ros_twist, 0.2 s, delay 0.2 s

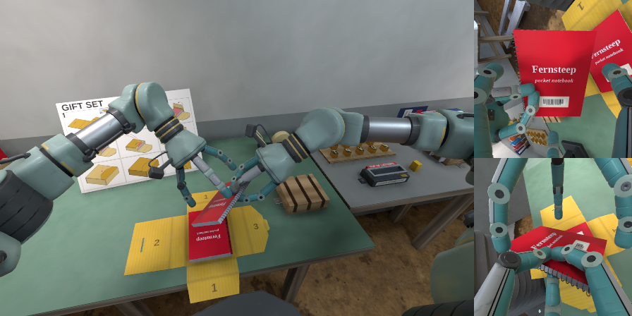R 417 -170 184, 16 78 -61, 43 -61 -66, 4, tips 0 -9 145, 6 1 143, -13 7 147. L 449 -134 184, -50 -43 -75, 20 79 -58, 141, tips 0 78 147, 68 -39 147, -68 -39 147. Base. Camera 105 -37 552, 72 -31 -62, -40 -92 0

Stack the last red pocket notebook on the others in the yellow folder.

right_twist: {linear: {x: 0.000, y: 0.000, z: 0.000}, angular: {x: 0.00, y: 0.00, z: 0.00}}
right_gripper: {position: 0.002}
right_thumb: {thumb_x: 0.000, thumb_y: 0.000, thumb_z: 0.000}
right_index: {index_x: -0.002, index_y: 0.007, index_z: 0.000}
right_middle: {middle_x: 0.000, middle_y: 0.000, middle_z: 0.000}
left_twist: {linear: {x: -0.013, y: -0.010, z: -0.019}, angular: {x: 0.00, y: 0.00, z: 0.00}}
left_gripper: {position: 0.132}
left_thumb: {thumb_x: 0.000, thumb_y: -0.025, thumb_z: -0.005}
left_index: {index_x: -0.020, index_y: 0.009, index_z: 0.000}
left_middle: {middle_x: 0.019, middle_y: 0.010, middle_z: 0.000}
cmd_vel: {linear: {x: 0.000, y: 0.000}, angular: {z: 0.00}}
